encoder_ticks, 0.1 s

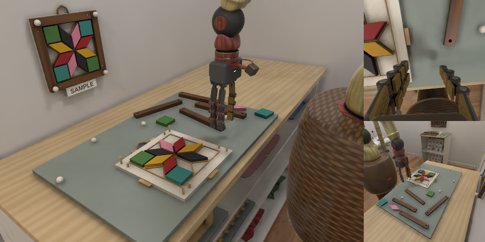R joints -6 4 40 117 2 18 3, 406 42 100, 0 1 -100, 0 -100 -1, 60. Torso joints 292. Base. Camera 17 668 477, 59 -66 -46, -76 -65 -4
1982,2099,2499,3384,2073,2255,2088,60,292,0,0,2048

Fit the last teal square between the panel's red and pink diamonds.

2079,2094,2501,3391,2045,2251,2039,60,292,0,0,2048
